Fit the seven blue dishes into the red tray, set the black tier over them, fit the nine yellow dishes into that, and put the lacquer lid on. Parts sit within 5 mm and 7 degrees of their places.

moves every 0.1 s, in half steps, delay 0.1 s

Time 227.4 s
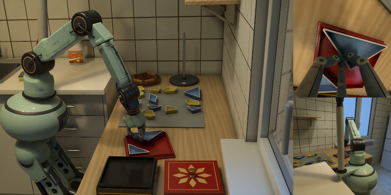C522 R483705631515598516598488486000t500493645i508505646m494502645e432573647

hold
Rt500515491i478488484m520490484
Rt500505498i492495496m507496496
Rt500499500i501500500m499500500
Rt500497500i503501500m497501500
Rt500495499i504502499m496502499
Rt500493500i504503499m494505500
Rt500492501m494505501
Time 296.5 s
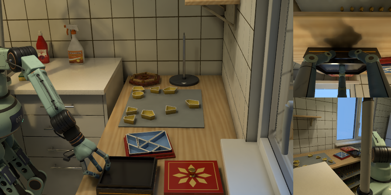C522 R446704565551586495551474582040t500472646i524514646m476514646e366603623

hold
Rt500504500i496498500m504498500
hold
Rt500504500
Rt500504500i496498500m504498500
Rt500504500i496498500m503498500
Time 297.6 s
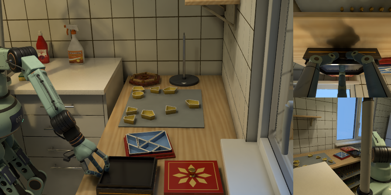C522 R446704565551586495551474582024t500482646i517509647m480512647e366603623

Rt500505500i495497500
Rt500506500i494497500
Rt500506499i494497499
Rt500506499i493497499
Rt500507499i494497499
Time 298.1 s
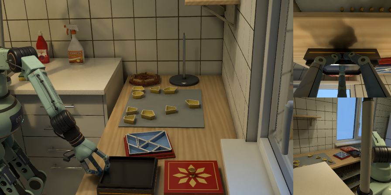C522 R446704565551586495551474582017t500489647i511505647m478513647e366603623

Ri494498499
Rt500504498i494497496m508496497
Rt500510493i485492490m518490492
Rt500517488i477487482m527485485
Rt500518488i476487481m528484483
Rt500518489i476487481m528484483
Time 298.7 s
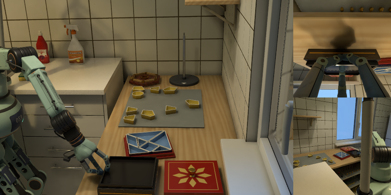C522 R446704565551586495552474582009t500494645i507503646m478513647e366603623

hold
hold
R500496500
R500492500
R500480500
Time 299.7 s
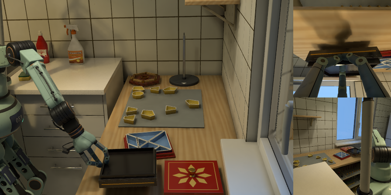C522 R446694565550586495552475582009t500494645i507501646m480513647e365597624

R504472512
R510484523500498497500
R515494539500496497500
R520498555500494497500
R526498569500492497500
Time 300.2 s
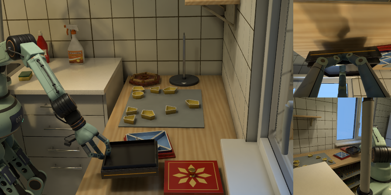C522 R448689572551586496550474583008t500494645i507501646m480513647e365591628

R530498578499492498500
R531498582499492498500
R530498583500492497500
R530498583502492499500
R532498584502492499500m525483484
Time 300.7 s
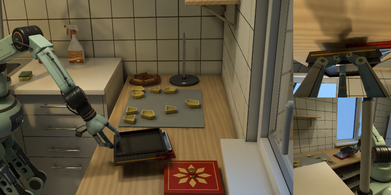C522 R456689593551586499544474586008t500494645i507501646m481513647e370585637

R531498582502490499500
R531498579500490497500
R529498573500492497500
R524498567502494499500
R521498552502496499500
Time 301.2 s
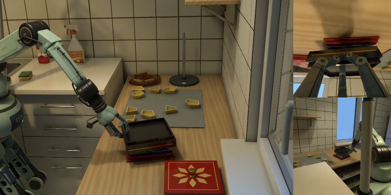C522 R465689615551586504537474589008t500494645i507501646m480513647e374582647

R515500536500496497500
R509504521
R503506510
R502504503
hold
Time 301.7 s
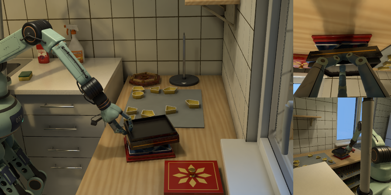C522 R467690622551586505535474590008t500494645i507501646m481513647e376582652

hold
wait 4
R502496499
hold
hold
hold
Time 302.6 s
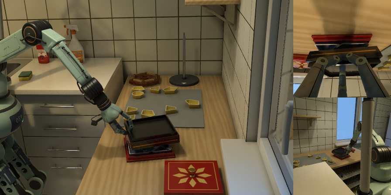C522 R468690622551586505535474590008t500494645i507501646m481513647e377582651

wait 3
R500498500
R499498498502502499500
R496498498502504499500
R493498498503504500500
R490500497504506502500
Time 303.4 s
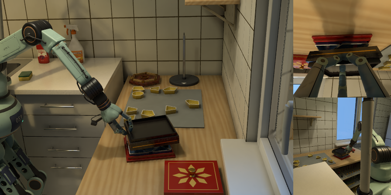C522 R467690622551586504536474589008t500494645i507501646m481513647e376582651

R491504495502508503500
R492510496501506502500
R494518499503504500500
R497522500
R500520500
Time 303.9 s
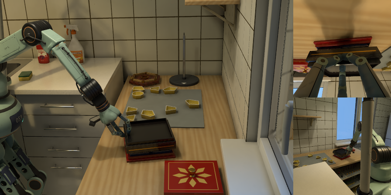C522 R465693621548588504542473587008t500494645i507501646m480513647e377582651

R500512500
R500504500
hold
hold
hold
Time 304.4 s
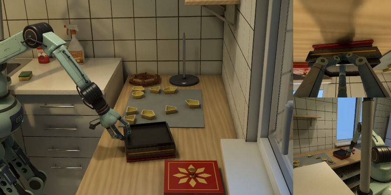C522 R465696621548588504542473586008t500494645i507501646m480513647e378585650

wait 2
R501500502499500498500
R501502502
R501506502499500498500
R500508500
R500508500
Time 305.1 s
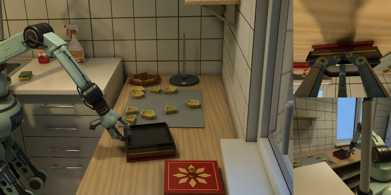C522 R465698621548588503542474587008t500494645i507501646m480513647e378585651

R500508500
R502508499
R502506499
R502506499
R500508500
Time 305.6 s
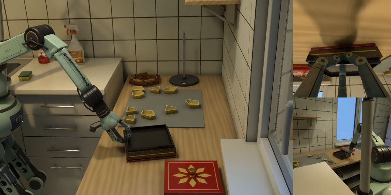C522 R465700621548588503542474587008t500494645i507501646m480513647e379587650

R500506500
hold
hold
R503504500500500500500t500513492i481491487m520487489
Rt500505497i493497496m507495497
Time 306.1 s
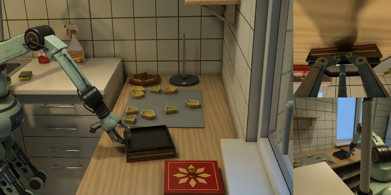C522 R465701621548588503542474587008t500494645i507501646m480513647e379588650

Rt500499500i501500500m499500500
R500504500t500497500i503502500m497502500
Rt500496500i504503500m496502500
Rt500484500i514509500m487507499
Rt500483501i513510501m490505499
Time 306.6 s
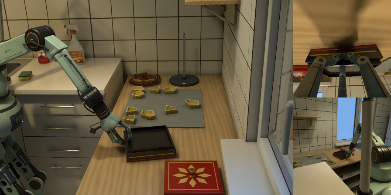C522 R465702621548588503542474587017t500490646i511504646m477515647e379588650

Rt500486501m496501500
Rm504497500
Ri502502500m507495500
Rm506496500
hold
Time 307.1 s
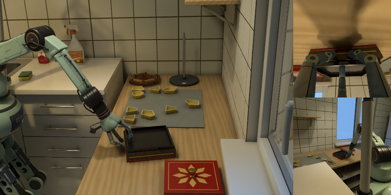C522 R465702621548588503542474587040t500473647i523513647m474515647e379588650

hold
hold
R500494500
R500486500
R500466500
R500448500t500506500i495497500m505497500
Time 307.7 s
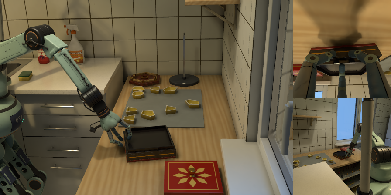C522 R465700621548588503542474587038t500473647i523513647m476514647e379587650

R501442502
R503446510501504502500t500506500m505497500
R506464534508514504500t500506500i495497500m505497500
R511482560514524505500t500502499i498499499m502499499
R518492595521536507500t500506497i492495496m508495496
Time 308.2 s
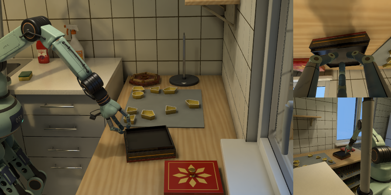C522 R466687626547588503549471582023t500481647i517510647m483510647e376578654

R523498624527550509500t500501500i499500500m501499500
R524500641530558509500t500505499i494497498m506496498
R525500646530560509500t500509497i490494495m511494495
R526498647531560511500t500512494i486492492m515492491
R526500647530562512500t500496502i504502503m496503503
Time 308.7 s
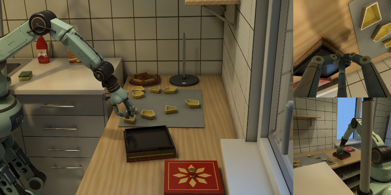C522 R472686661541591504583461541003t500490644i508505642m492504643e379575670

R525500646527562512500t500492504i508505505
R526500647527562512500
R527500646527564512500
R526506644527564512500
R525520643524562512500
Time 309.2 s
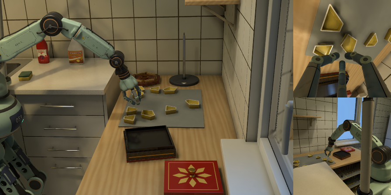C522 R479687701533594506593469478017t500484647i514508646m486508647e384580690

R524534641523562510500
R521548625520554510500
R518552598516544508500
R511540560511528504500
R505522529506514501500
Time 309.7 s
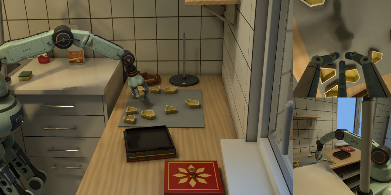C522 R484697734527596507573485433017t500483647i514508646m486508647e390601708

R501508512
hold
hold
hold
B501500500
B507500500
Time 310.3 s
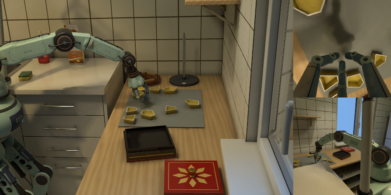C522 R485699736527596508570486430017t500483647i514508646m486508647e391605710

B519500500
B532501500
B544501500
B554501500
B559501500
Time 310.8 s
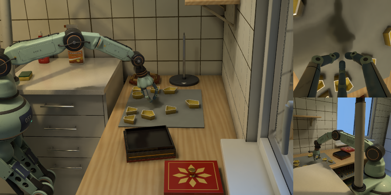C522 R500699735528596508570486430017t500483647i514508646m486508647e403605709

B562501500
B562501501
B559501501
B553501500
B544500500
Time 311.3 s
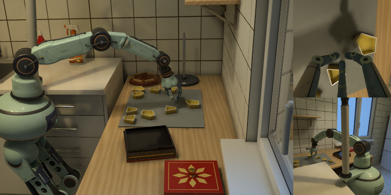C522 R533699732527596508570486430017t500483647i514508646m486508647e436605706

R497496500500500500500 B533500500
R497496500 B520500500
hold
hold
hold
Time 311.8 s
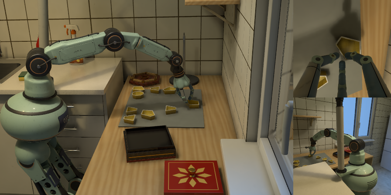C522 R546699731527596508570486430017t500483647i514508646m486508647e452605705

hold
hold
hold
hold
hold
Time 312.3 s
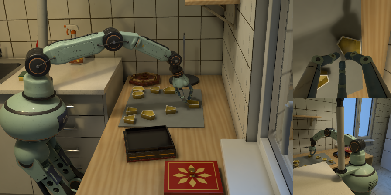C522 R545699731527596508570486430017t500483647i514508646m486508647e451605705

hold
hold
hold
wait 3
R498500501
hold
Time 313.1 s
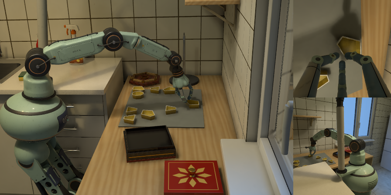C522 R545699731527596508570486430017t500483647i514508646m486508647e451605705

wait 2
R500502500
R500506500
R503508500
R504508502
R503508500
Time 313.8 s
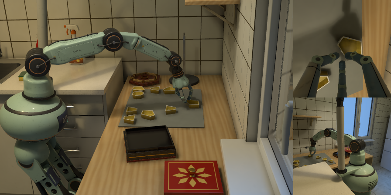C522 R545700731527596508570486430017t500483647i514508646m486508647e451606705

R503506500
R503508500
R501510502
R501510502
R501508502
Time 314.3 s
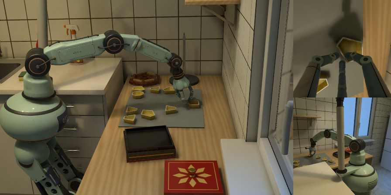C522 R546702732527596508570486430017t500483647i514508646m486508647e452609705

R500510500
R502510499
R503510500t500506500i496498500m505497500
R501510502
R500508500t500506500i496498500m505497500
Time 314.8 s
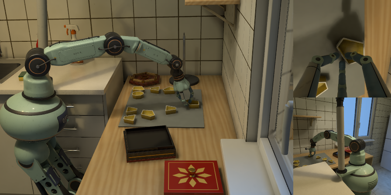C522 R546705732527596508570486430015t500485647i514508646m487508647e452611705

Rt500506500i500499500m505497500
R500500500t500506500i501500500m505497500
Rt500505500m505497500
Rt500508495i489494494m510494493
Rt500512491i481489489m516490487
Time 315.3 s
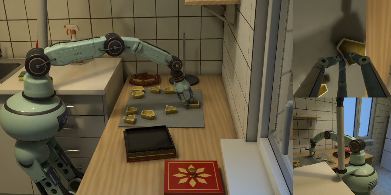C522 R546706732527596508570486430004t500493648i513507647m493505648e452612705

Rt500514490i480488487m518489485
Rt500515490i479488486m520488484
hold
Rt500516490m520488484
Ri479488485m521488484
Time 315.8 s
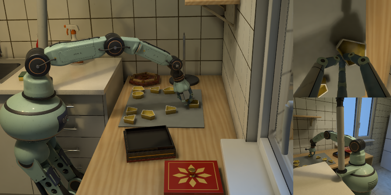C522 R546706732527596508570486430000t500494646i510505646m495503646e452612705

Ri478488485m521488483
Rt500517489i478488484
Ri477487484m522487482
Rt500518488i477487483m523487481
Ri476487482
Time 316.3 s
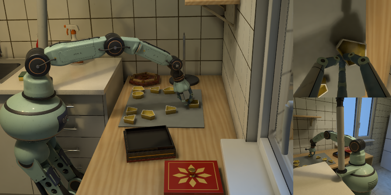C522 R546706732527596508570486430000t500494645i509505645m495503646e452612705

Rm524486480
Rt500519488i475486482
Rt500519487i475486481m525486479
hold
Rt500520487i474485480m525485478
R500496500
R500492500
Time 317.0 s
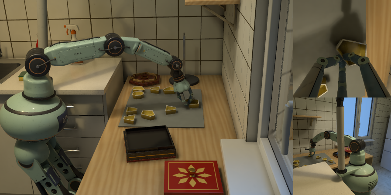C522 R546706732527596508570486430000t500495645i509505645m495503646e452612705

R500478500
R500456500
R498440494
R496432485
R486436463498498501500
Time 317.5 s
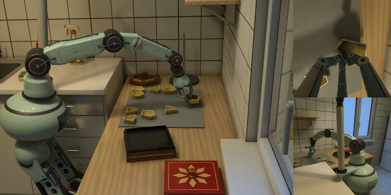C522 R546697731527596508570486430000t500494645i509505645m495503646e451605705

R476448433500496503500
R466464405500496503500
R459484385498496504500
R457494376497494502500
R454498373497494502500
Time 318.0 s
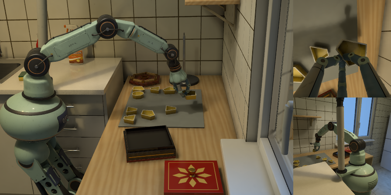C522 R539685711526596508573486433000t500494645i509505645m495503646e447586694

R454498373496494505500
R454500373496494505500
R456500372498494504500
R454500373497496502500
R454500373495496504500
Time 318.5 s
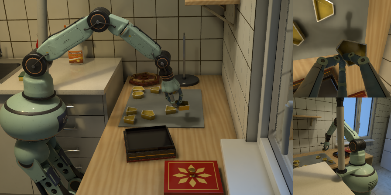C522 R527685677523597507577487437000t500494645i509505645m495503646e441575677

R454498373495494504500
R454500373498494504500
R454500373498494504500
R456500372497494502500
R456500372497494502500
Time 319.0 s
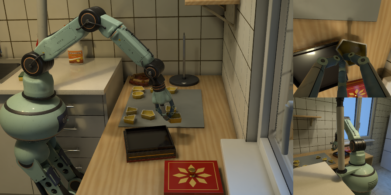C522 R514685642520598506580487442000t500494645i509505645m495503646e436571660

R457500379497496502500
R461500391497496502500
R469508415497496502500
R481518446
R489524473
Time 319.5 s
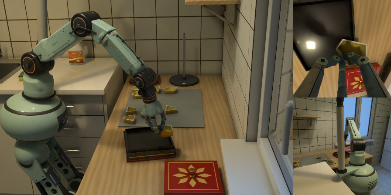C522 R503686612518598505583487446000t500494645i509505645m495503646e432574645

R497522490
R500514497497500500500
hold
hold
hold
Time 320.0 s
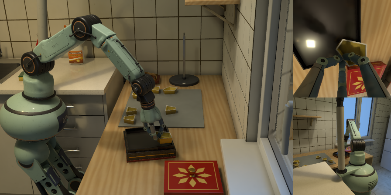C522 R502691608518598504583487446000t500494645i509505645m495503646e432577643

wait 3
R498502501503500500500
R498502501504500502500
R499504498506500501500
R497504500506500501500
R497506500506500501500
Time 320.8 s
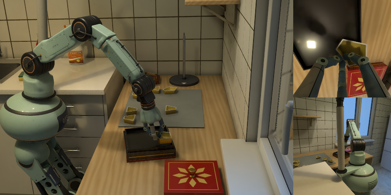C522 R502691608517598506584489446000t500494645i509505645m495503646e433578642

R500508500
R500510500
R500512500
R500512500
R500512500
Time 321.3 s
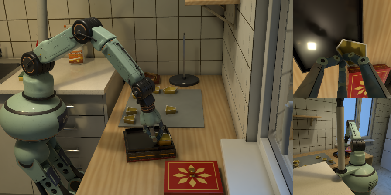C522 R501694608517598509584490446000t500494645i509505645m495503646e433580641

R500510500
R500510500
R500508500
hold
hold
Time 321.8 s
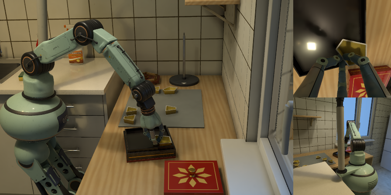C522 R501697608517598509584490446000t500494645i509505645m495503646e434581640

hold
Rt500517488i476487482m523487481
Rt500506495i487493492m511493491
Rt500494500i500501499m496502499
Rt500490501i505504501m491505501
Rt500490502i506505502
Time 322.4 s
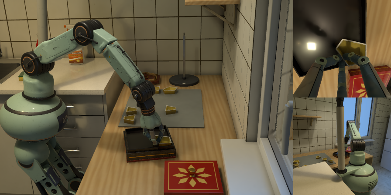C522 R501697608517598509584490446001t500492645i510505645m494503645e434581640

Rt500492502i505504502m493505502
Rt500497501i502501501m497502501
Rt500501500
Rt500501500
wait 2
R500494500
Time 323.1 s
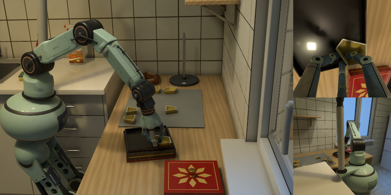C522 R501697608517598509584490446018t500483647i515509647m485508647e434581640

R500486500
R500468500
R500456503
R499460518
R499470541500496503500
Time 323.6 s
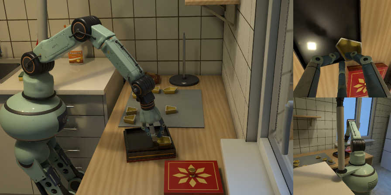C522 R501689609517598509583490446018t500483647i515509647m485508647e432578642

R500484578500492503500
R502496613498490501500
R502500636498486501500
R499500645498486501500
R498500651500486500500
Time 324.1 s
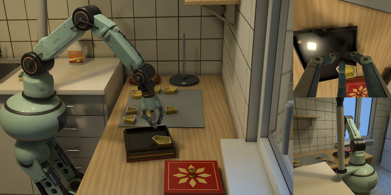C522 R501687636515598509588491454018t500483647i515509647m485508647e432569654

R500500650501486502500
R500498650501484502500
R500498650501484502500
R499500648501486502500
R499500648501486502500
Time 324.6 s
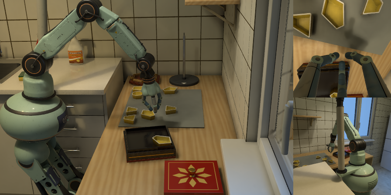C522 R501686677513599510594491466018t500483647i515509647m485508647e432563674

R499500648500486500500
R500500650500486500500
R500500650501484502500
R500500650501484502500
R500500650500486500500
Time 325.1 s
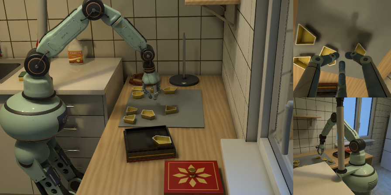C522 R501686718510599511598492480018t500483647i515509647m485508647e433564694

R500502650500486500500
R500502650501486502500
R500506650503486500500
R499520648503484500500
R499536642500486500500
